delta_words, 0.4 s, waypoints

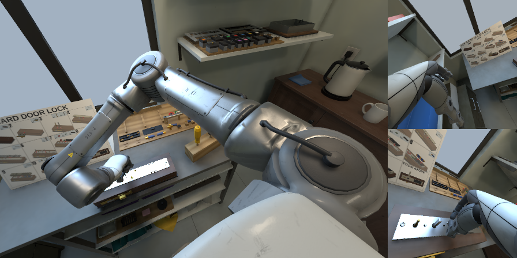R -277 562 298, 1 99 14, 9 -14 99, 0, tips 18 42 122, 19 60 124, 7 47 73, -11 45 64. L -618 196 -128, 0 100 0, 63 0 -78, 104, tips 9 10 133, 25 -112 135, 7 -113 135, -11 -113 131. Base. Head -39 46. Camera 662, 0 72 70, 100 0 0

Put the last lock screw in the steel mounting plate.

R down 4 away 1 tipnear 3 cw 1t500503498i500496498m500500500r500500500 L right 0 tipaway 0 B500500500
